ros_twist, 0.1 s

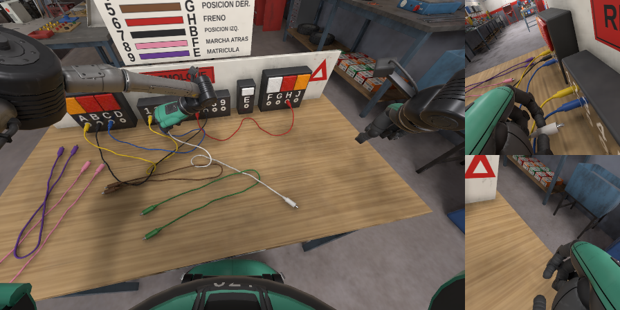R 438 -343 138, 20 17 -97, 65 -76 0, 13, tips 17 27 107, 17 66 108, 7 44 74, -10 40 66, -21 39 59. L 577 231 45, 25 28 -93, 28 -94 -21, 1, tips 17 -35 106, 21 -56 108, 6 -46 62, -10 -43 55, -22 -42 50. Base. Head 0 46. Camera 127 0 452, 61 0 -79, 0 -100 0

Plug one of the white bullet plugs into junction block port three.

right_twist: {linear: {x: 0.000, y: 0.000, z: 0.000}, angular: {x: 0.00, y: 0.00, z: 0.00}}
right_gripper: {position: 0.013}
right_thumb: {thumb_x: 0.000, thumb_y: 0.000, thumb_z: 0.000}
right_index: {index_x: 0.000, index_y: 0.000, index_z: 0.000}
right_middle: {middle_x: 0.000, middle_y: 0.000, middle_z: 0.000}
right_ring: {ring_x: 0.000, ring_y: 0.000, ring_z: 0.000}
right_little: {little_x: 0.000, little_y: 0.000, little_z: 0.000}
left_twist: {linear: {x: 0.046, y: 0.016, z: -0.033}, angular: {x: -0.06, y: 0.20, z: 0.16}}
left_gripper: {position: 0.000}
left_thumb: {thumb_x: 0.015, thumb_y: -0.022, thumb_z: -0.015}
left_index: {index_x: -0.001, index_y: 0.021, index_z: -0.008}
left_middle: {middle_x: 0.000, middle_y: 0.010, middle_z: 0.011}
left_ring: {ring_x: 0.000, ring_y: 0.000, ring_z: 0.000}
left_little: {little_x: -0.004, little_y: 0.000, little_z: 0.011}
cmd_vel: {linear: {x: 0.000, y: 0.000}, angular: {z: 0.00}}
head: {pan: 0.00, tilt: 0.00}
